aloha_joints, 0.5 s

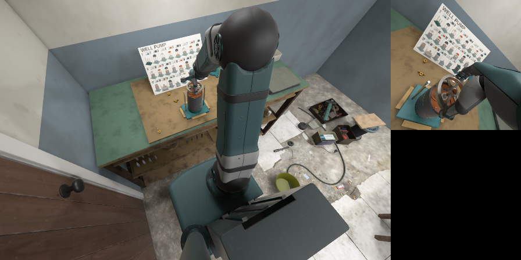R joints 13 17 120 6 0, 568 -105 217, 0 0 -100, 97 -23 0, 86, tips 15 -3 124, 22 97 125, 4 98 125. Torso joints 692. Base. Head -24 60. Camera 1 145 797, 46 -21 -86, -41 -91 0
[0.233, 0.296, 2.095, 0.101, 0.001, 0.89, 0.015, -0.003, 0.124, 0.022, 0.097, 0.125, 0.004, 0.098, 0.125, 0.692, 0.000, 0.000, 0.000, -0.425, 1.042]

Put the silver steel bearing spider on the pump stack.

[0.234, 0.351, 2.117, 0.025, 0.000, 0.74, 0.015, 0.011, 0.125, 0.021, 0.089, 0.126, 0.004, 0.095, 0.125, 0.692, 0.000, 0.000, 0.000, -0.425, 1.041]
